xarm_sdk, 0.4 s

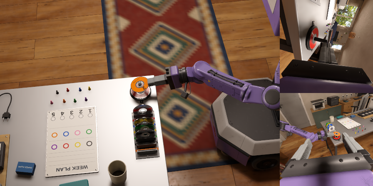R 479 -71 298, 29 92 -26, 95 -29 4, 94. L 613 206 63, 98 -4 -21, 21 -1 98, 1. Camera 693 1364 1602, -2 -58 -81, -100 9 -4
right.set_servo_cartesian([478.9, -71.1, 297.6, 171.7, -74.5, 80.9])
right.set_gripper_position(850)
left.set_servo_cartesian([613.1, 205.7, 63.3, 101.9, 0.0, 87.8])
left.set_gripper_position(6)

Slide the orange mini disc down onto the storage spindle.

right.set_servo_cartesian([479.0, -71.2, 297.6, 171.9, -74.5, 80.7])
left.set_servo_cartesian([612.9, 205.5, 29.6, 102.0, 0.0, 87.9])
left.set_gripper_position(0)
